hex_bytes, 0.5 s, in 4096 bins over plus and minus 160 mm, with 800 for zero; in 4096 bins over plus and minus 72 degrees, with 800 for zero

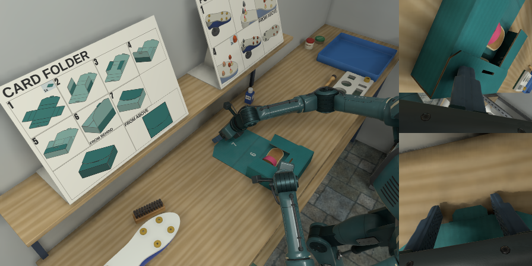R 88 944 930, -46 82 34, 61 1 79, 67. L 289 885 669, 21 72 66, 23 -69 68, 0. Base. Camera 1760, 0 71 71, 100 0 0

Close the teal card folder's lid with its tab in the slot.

7BD8137D47FC80A7FB9F5800800800800800800FF6800800800
